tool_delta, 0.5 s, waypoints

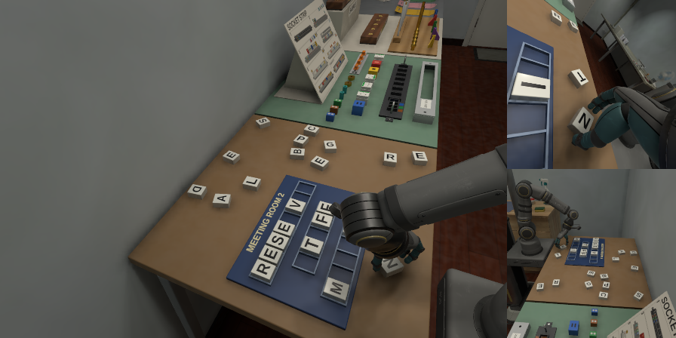R 233 530 326, 0 100 0, 94 0 34, 51, tips 13 7 105, 17 71 106, 4 71 105. Base. Camera 556, -4 65 76, 100 6 0

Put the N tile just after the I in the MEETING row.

R500500507500500500470t502527495i500482498m500487498 B500500500
